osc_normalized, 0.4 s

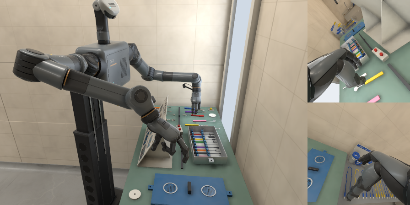R 540 -396 348, 0 1 -100, 100 -9 0, 96, tips 17 -13 122, 29 106 123, 6 107 125, -13 40 66. L 467 415 123, -1 -1 -100, -30 96 0, 35, tips 17 -21 123, 26 -73 125, 6 -72 125, -13 -41 66. Base. Camera 721 -988 810, -34 85 -40, 93 37 -1

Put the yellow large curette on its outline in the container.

[0.000, 0.000, 0.000, 0.000, 0.000, 0.000, -1.00, 0.000, 0.000, 0.000, 0.000, 0.000, 0.000, 0.000, 0.000, 0.000, 0.000, 0.000, 0.000, 0.010, 0.002, -0.430, 0.009, -0.008, -0.112, 0.25, 0.000, 0.000, 0.000, 0.000, 0.000, 0.000, 0.000, 0.000, 0.000, 0.000, 0.000, 0.000, 0.000, 0.000, 0.000]
